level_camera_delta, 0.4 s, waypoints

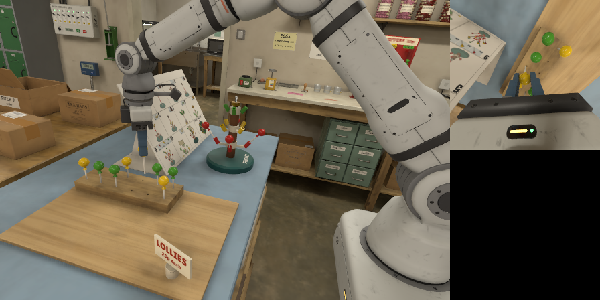R -191 292 606, 1 100 1, 34 1 -94, 23. Base. Camera 421, 3 42 91, 100 -8 0

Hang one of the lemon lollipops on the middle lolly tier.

R599411594528499462477 B500500500
